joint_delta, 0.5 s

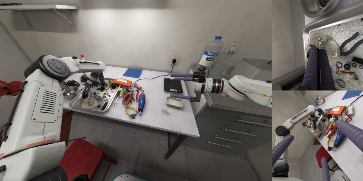R joints 153 56 28 119 34 -38 99, 563 -86 1027, 25 94 -25, 95 -29 -13, 116. L joints 119 31 16 60 -12 -128 -42, 576 552 807, -62 36 -70, 78 17 -61, 9. Torso joints 546. Camera 138 20 1313, 74 17 -65, 23 -97 0

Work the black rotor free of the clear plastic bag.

L525508490529498500506496
